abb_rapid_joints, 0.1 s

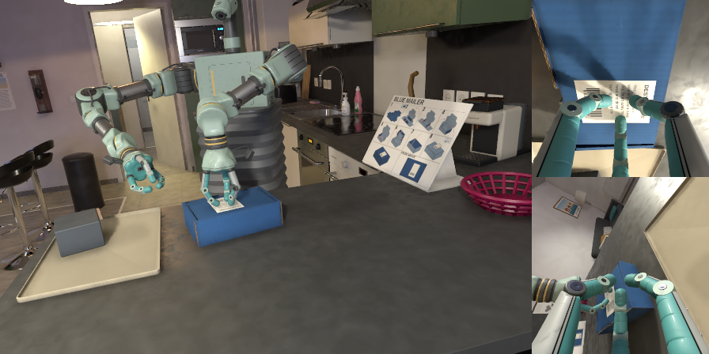R joints 83 47 -113 100 -51 -13 -35, 615 -111 146, 63 71 -33, -29 -18 -94, 15, tips 0 -16 147, 14 8 146, -13 8 147. L joints 97 11 -121 69 128 -77 -42, 595 85 89, 3 2 -100, 44 90 3, 30, tips 0 23 147, 20 -11 146, -20 -11 146. Torso joints 478. Base. Camera 1525 411 451, -93 -20 -30, -19 98 -9
T_ROB_R: MoveAbsJ [82.9,47.2,-113.4,100.5,-50.8,-12.9,-35.2], vmax, fine, tool0;
T_ROB_R: g_MoveTo 15.2;
T_ROB_R: Set_thumb [0.0,-15.8,146.6];
T_ROB_R: Set_index [13.7,7.9,146.2];
T_ROB_R: Set_middle [-12.9,7.9,146.5];
T_ROB_L: MoveAbsJ [97.3,11.4,-121.2,69.0,128.1,-77.2,-42.0], vmax, fine, tool0;
T_ROB_L: g_MoveTo 29.8;
T_ROB_L: Set_thumb [0.0,23.0,146.6];
T_ROB_L: Set_index [20.4,-10.8,146.3];
T_ROB_L: Set_middle [-19.8,-11.0,146.3];
Set_torso [477.7];
Set_base [0.0,0.0,0.0];

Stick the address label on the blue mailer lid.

T_ROB_R: MoveAbsJ [82.8,47.1,-113.3,100.2,-50.9,-12.7,-35.1], vmax, fine, tool0;
T_ROB_R: g_MoveTo 15.4;
T_ROB_R: Set_thumb [0.0,-16.1,146.1];
T_ROB_R: Set_index [14.1,7.4,146.1];
T_ROB_R: Set_middle [-12.2,7.7,146.1];
T_ROB_L: MoveAbsJ [97.2,11.5,-121.1,68.9,128.2,-77.5,-42.4], vmax, fine, tool0;
T_ROB_L: g_MoveTo 29.6;
T_ROB_L: Set_thumb [0.0,23.0,146.3];
T_ROB_L: Set_index [20.4,-11.6,146.9];
T_ROB_L: Set_middle [-19.8,-11.6,146.5];
Set_base [0.0,-0.1,0.0];
